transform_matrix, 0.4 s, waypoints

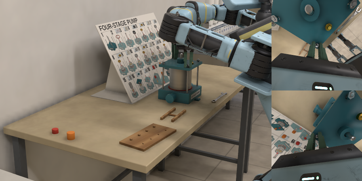R 572 -154 184, -1 -1 -100, -75 66 0, 12. L 449 -29 184, 0 1 -100, -92 -40 0, 12. Base. Camera -266 1669 638, 48 -82 -30, -86 -50 0
right matrix: -0.663 -0.749 -0.007 0.572 -0.748 0.663 -0.008 -0.154 0.011 0.000 -1.000 0.184; gripper: 0.012
left matrix: 0.400 -0.917 0.000 0.449 -0.917 -0.400 0.011 -0.029 -0.010 -0.005 -1.000 0.184; gripper: 0.012
base: 0.000 0.000 0.000

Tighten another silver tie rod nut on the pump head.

right matrix: -0.994 0.112 -0.006 0.574 0.112 0.994 -0.009 -0.155 0.005 -0.009 -1.000 0.184; gripper: 0.000
left matrix: -0.521 -0.853 0.000 0.449 -0.853 0.521 0.008 -0.031 -0.006 0.004 -1.000 0.184; gripper: 0.000
